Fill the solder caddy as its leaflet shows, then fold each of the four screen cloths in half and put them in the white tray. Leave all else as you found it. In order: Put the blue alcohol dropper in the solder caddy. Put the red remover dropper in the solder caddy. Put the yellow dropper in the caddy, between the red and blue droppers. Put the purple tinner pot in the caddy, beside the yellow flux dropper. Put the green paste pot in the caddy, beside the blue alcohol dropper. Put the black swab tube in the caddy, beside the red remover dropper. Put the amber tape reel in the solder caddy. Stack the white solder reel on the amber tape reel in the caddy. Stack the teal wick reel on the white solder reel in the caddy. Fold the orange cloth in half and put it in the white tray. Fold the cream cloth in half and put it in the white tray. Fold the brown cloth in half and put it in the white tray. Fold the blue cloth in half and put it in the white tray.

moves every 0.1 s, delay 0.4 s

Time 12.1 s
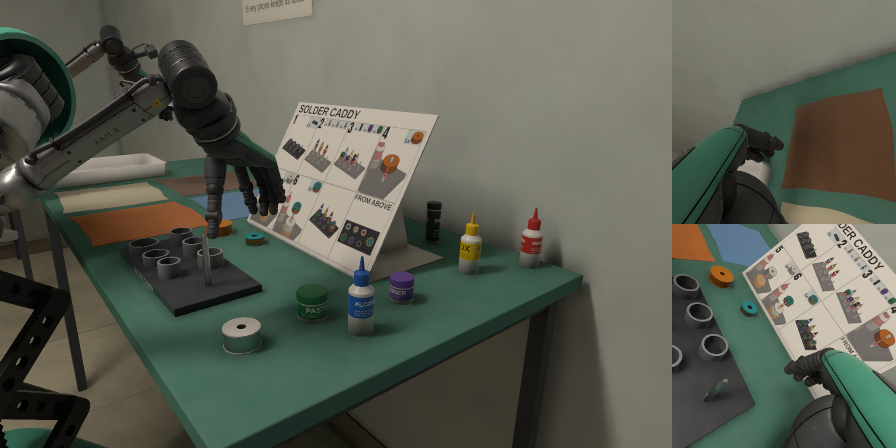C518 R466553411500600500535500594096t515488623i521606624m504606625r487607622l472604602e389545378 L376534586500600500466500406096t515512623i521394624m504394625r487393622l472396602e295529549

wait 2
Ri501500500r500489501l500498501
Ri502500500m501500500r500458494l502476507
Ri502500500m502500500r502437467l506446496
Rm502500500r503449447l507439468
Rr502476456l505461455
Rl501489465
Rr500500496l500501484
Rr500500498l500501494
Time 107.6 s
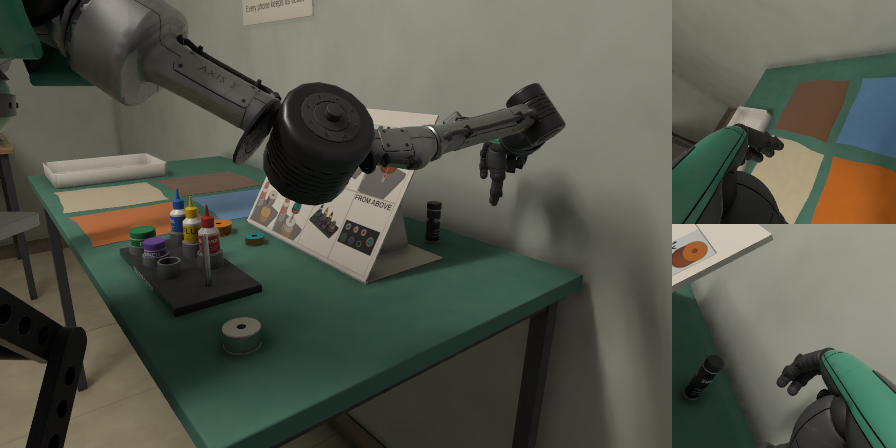C518 R570551454507591540514459590058t515510624i524583625m506583625r490540566l479539559e495522370 L385511520500600501497501400096t515512623i521394624m504394625r487393622l472396602e341515445

Re503516501 L500522500e502527504
R500500499e503516502 L500522500e502527504
Re503516502 L500521499e502527504
Re503515503 L500520499e502526505
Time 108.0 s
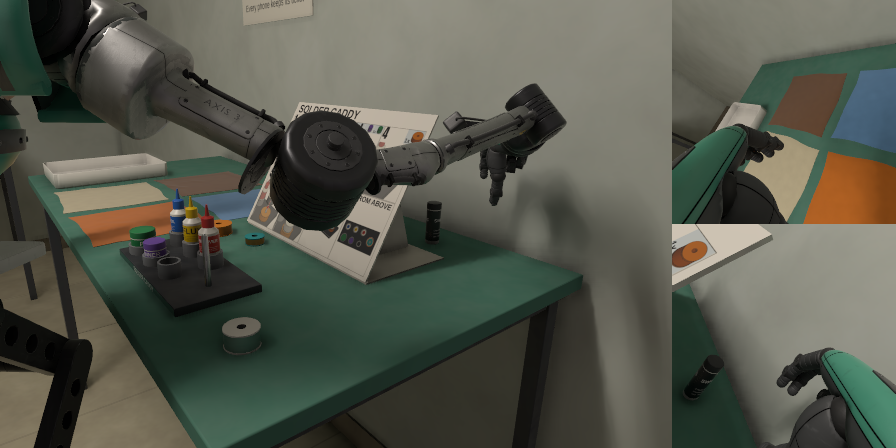C518 R570551455507591540514459590058t515510624i524583625m506583625r490540566l479539559e497531370 L385522520500600500497500400096t515512623i521394624m504394625r487393622l472396602e342529446

Re503515504 L500519500e502525505
R500500500e503515504 L500517500e502524506
Re503515505 L499516500e503524507
Re503514505 L499514500e503522507
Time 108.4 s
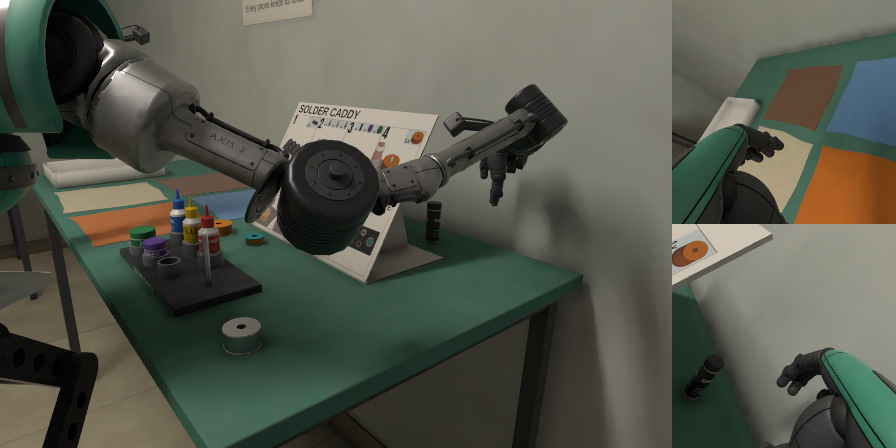C518 R570551454507591540513459590058t515510624i524583625m506583625r490540566l479539559e498537370 L385531520500600500497500400096t515512623i521394624m504394625r487393622l472396602e343541448

R500500500e502512505 L500512500500500500500e503519505
Re502509504 L500510500e502515503
Re501507503 L500509499e502513502
R500501499499500500500 L500507499e502511501
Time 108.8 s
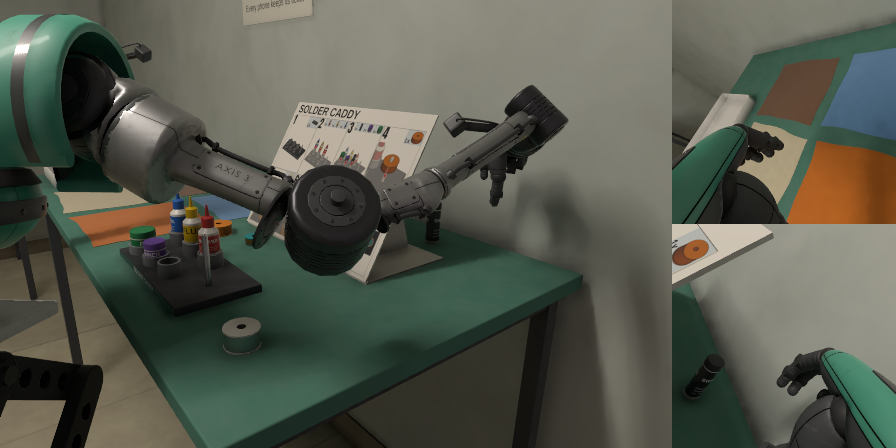C518 R570551455507591540513459590058t515510624i524583625m506583625r490540566l479539559e499544372 L385539520500600500497500400096t515512623i521394624m504394625r487393622l472396602e344551451

L500506499500500500500e502508501
Le501505500
hold
hold
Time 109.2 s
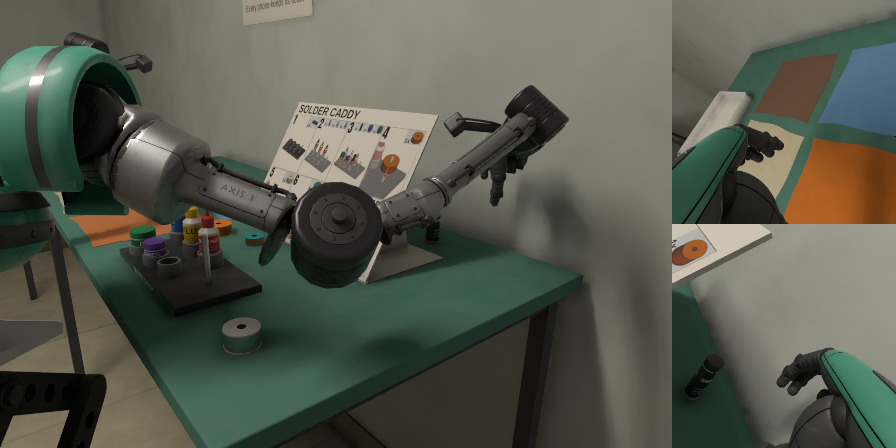C518 R570551455506591540513459590058t515510624i524583625m506583625r490540566l479539559e500547374 L385543520500600500497500400096t515512623i521394624m504394625r487393622l472396602e345556452

hold
hold
R499501502t500503500i500497500m500497500
R499501503500498500500t500505500m500498500
